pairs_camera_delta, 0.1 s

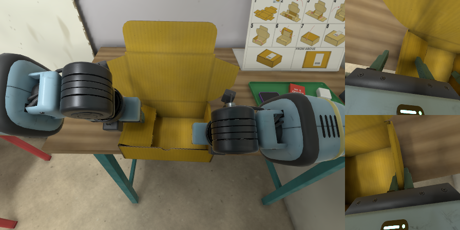R 103 62 475, 2 17 98, 100 3 -2, 9. L -125 10 452, 1 21 98, 100 1 -1, 72. Base. Head 0 50. Camera 1251, 0 -64 -77

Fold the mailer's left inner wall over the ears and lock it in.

R: position x=-1 y=+4 z=+5 rotation rx=+0.0 ry=-0.7 rz=-0.6 grip=-2 | L: position x=+0 y=+0 z=+2 rotation rx=+0.0 ry=+0.0 rz=+0.1 | head pan=-0.1 tilt=+0.0
